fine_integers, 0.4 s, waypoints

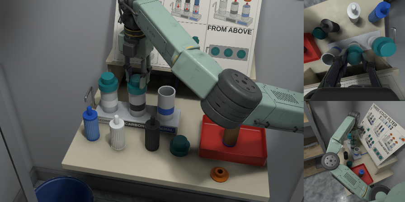R 745 40 171, 0 0 -100, 100 -7 0, 38. Base. Camera 398 799 791, 28 -71 -65, -93 -38 1
74522,3994,17056,-22946,-21457,-33,3798,0,0,0

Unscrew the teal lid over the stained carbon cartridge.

74529,3877,17077,-10993,-29412,-29,0,-17,-2,-2
